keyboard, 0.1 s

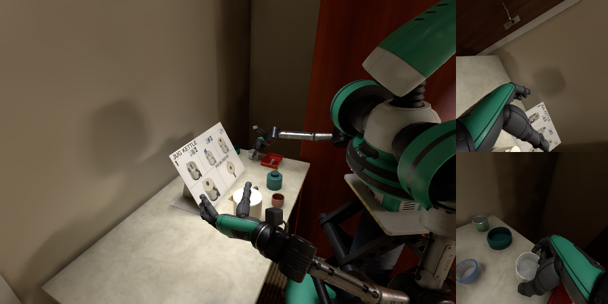R 140 662 1260, -47 88 6, 11 -1 99, 49, tips 15 2 125, 15 89 126, 6 44 74, -10 40 66, -22 39 59. L -14 359 468, -14 -14 98, 96 -27 10, 96, tips 15 12 123, 21 -106 124, 4 -106 125, -13 -107 122, -28 -104 102. Base. Camera 705, -1 46 89, 100 2 0

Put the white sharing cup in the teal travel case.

R> x4 thumb 0 1 0
